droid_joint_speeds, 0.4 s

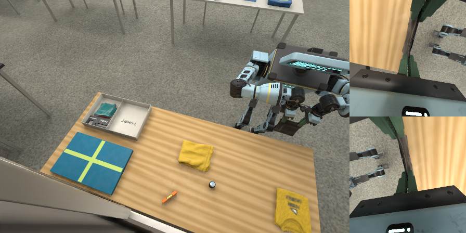R joints 133 22 -75 108 100 -96 -3, 444 -21 194, 9 15 -98, 100 1 9, 4. L joints 152 32 -96 113 112 -80 -10, 443 76 192, 9 -14 -99, -100 -1 -9, 4. Torso joints 316. Base. Camera 1208 -459 1136, -50 -20 -84, -34 94 -2

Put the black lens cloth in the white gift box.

[0.09, -0.02, 0.06, -0.01, 0.29, -0.07, 0.08, 1.00, -0.06, 0.00, 0.24, -0.01, 0.21, -0.22, 0.10, 0.97, -0.001, 0.000, 0.000, 0.000]
